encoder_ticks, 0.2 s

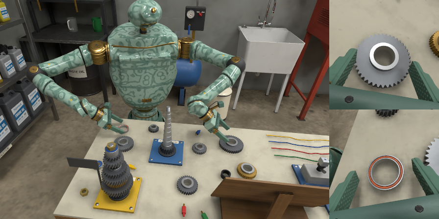R joints 77 73 -98 127 -80 39 -74, 356 -161 809, -2 76 -65, 100 2 0, 84. L joints 103 40 -116 107 91 -127 1, 547 334 845, 35 69 -64, 89 -46 -1, 82. Torso joints 237. Base. Camera 1275 -118 1534, -81 16 -57, 19 98 1
2923,2882,928,3490,1141,2489,1205,84,3214,2503,728,3265,3088,602,2058,82,237,0,0,2048

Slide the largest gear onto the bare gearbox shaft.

2936,2861,891,3484,1130,2455,1228,84,3216,2504,728,3267,3089,601,2059,82,237,0,0,2048
